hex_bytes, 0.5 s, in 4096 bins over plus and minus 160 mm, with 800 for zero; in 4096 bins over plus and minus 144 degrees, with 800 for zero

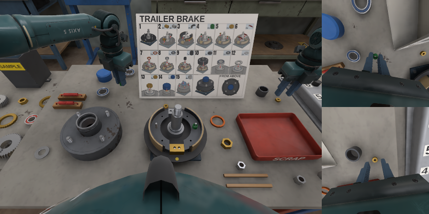R 470 408 438, -1 100 -1, 100 1 0, 33. L -154 383 474, 1 100 0, 86 -1 -50, 15. Base. Camera 452, 0 75 66, 100 0 0

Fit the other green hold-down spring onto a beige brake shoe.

800800800800800800B3D515DAB6A08047FA840E71800800800
